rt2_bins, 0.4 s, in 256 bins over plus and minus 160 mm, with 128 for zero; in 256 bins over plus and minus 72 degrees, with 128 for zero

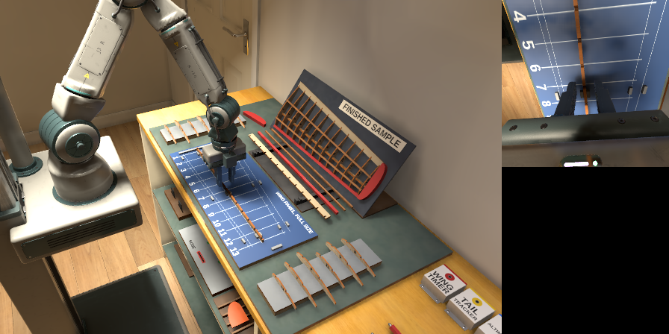R 419 -115 58, 0 0 -100, 100 1 0, 27. Base. Camera 65 -926 801, 37 69 -62, 89 -46 2

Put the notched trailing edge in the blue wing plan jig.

0 180 125 139 128 128 128 192 128 128 128
